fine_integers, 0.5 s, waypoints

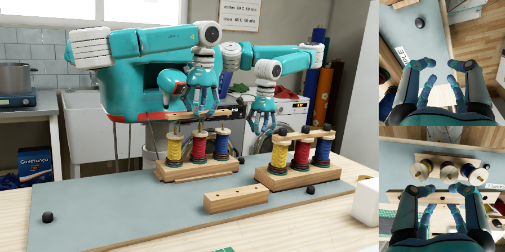R 360 9 216, -1 -1 -100, 63 78 -1, 37, tips 0 -26 123, 26 0 123, 0 25 123, -25 0 123. L 280 291 113, 0 0 -100, -84 -54 0, 35, tips 0 24 123, 24 0 123, 0 -24 123, -24 0 123. Base. Camera 1123 -358 422, -88 39 -28, 39 92 5
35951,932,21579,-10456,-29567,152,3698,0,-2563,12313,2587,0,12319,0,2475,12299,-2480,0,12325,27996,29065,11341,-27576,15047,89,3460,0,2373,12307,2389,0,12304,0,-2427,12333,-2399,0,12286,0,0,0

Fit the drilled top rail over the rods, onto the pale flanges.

35645,2606,21235,-11728,-29068,42,2212,0,-1886,12085,1687,-100,12019,0,1622,11990,-1580,-100,12025,27985,29032,11353,-27558,15049,119,3483,0,2395,12313,2424,0,12315,0,-2422,12338,-2357,0,12308,17,0,-1
